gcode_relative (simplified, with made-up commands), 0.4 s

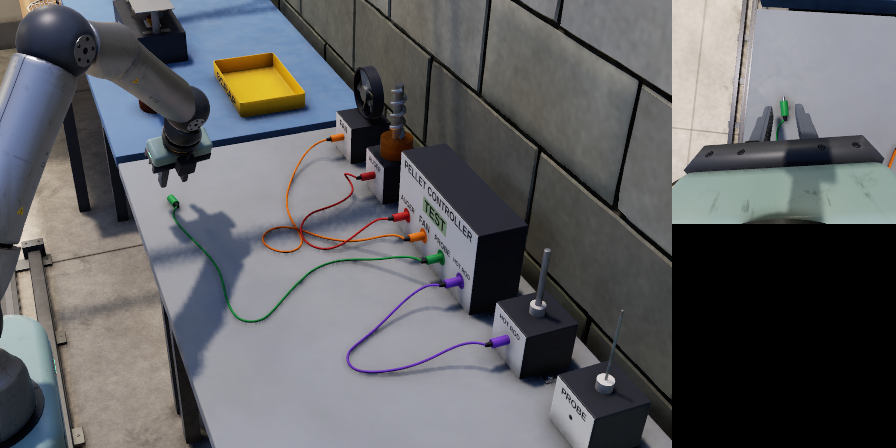R 412 488 68, -9 49 -87, 99 17 0, 32. Base. Camera 184 -965 925, 30 77 -56, 93 -36 1

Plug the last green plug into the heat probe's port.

G91 G1 X-2.4 Y5.2 Z-41.9 A0.0 B0.0 C0.5 S31.6
